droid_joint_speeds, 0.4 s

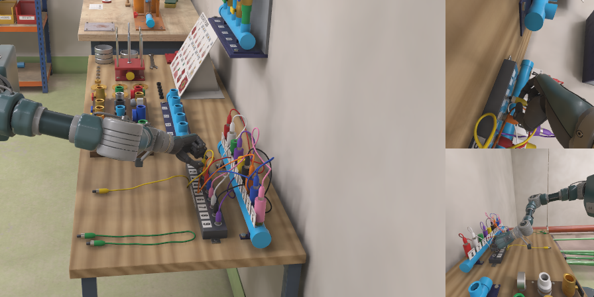R joints 82 19 -112 95 4 -60 35, 652 41 53, 77 -40 -50, 47 88 2, 1, tips 17 35 106, 18 58 109, 7 45 63, -10 43 56, -22 42 51. Torso joints 646. Base. Camera 369 -1564 915, 18 88 -44, 98 -18 5

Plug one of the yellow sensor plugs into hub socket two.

[-0.05, 0.00, -0.01, -0.01, -0.06, 0.00, 0.02, 1.00, 0.000, 0.000, 0.000, 0.000, -0.001, -0.002, 0.000, 0.000, 0.000, 0.000, 0.000, 0.000, 0.000, 0.000, 0.000, 0.000, 0.000, 0.000, 0.000]
